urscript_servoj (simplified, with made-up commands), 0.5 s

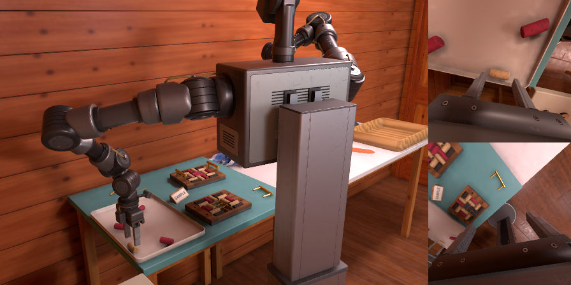R joints 120 26 -113 137 -65 12 -146, 380 -180 352, 0 0 -100, -27 -96 0, 110. L joints 69 70 -122 119 -44 -29 -126, 278 433 53, 0 0 -100, -96 -26 0, 56. Torso joints 916. Base. Camera -851 641 766, 86 -40 -32, -43 -90 -1
right: servoj([2.0936, 0.4590, -1.9666, 2.3919, -1.1276, 0.2101, -2.5551])
right: rq_move(0)
left: servoj([1.1961, 1.2211, -2.1210, 2.0734, -0.7763, -0.5023, -2.1992])
left: rq_move(125)
set_torso([0.916])
set_base([0.000, 0.000, 0.0000])

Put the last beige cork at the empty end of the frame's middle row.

right: servoj([2.0938, 0.4585, -1.9664, 2.3923, -1.1274, 0.2100, -2.5543])
left: servoj([1.1551, 1.1994, -2.1232, 2.0293, -0.7261, -0.5028, -2.2291])
set_base([0.000, 0.000, 0.0004])
